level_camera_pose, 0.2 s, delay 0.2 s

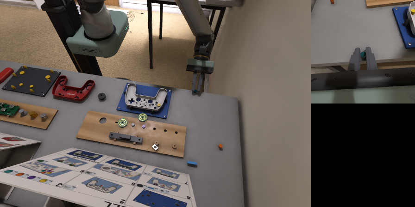R 173 590 471, -16 57 -80, -98 0 20, 11. Base. Camera 615, 0 83 55, 100 0 0
R543648368484557420402500520011 B500500500

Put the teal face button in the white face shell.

R543637368484557420402500520006
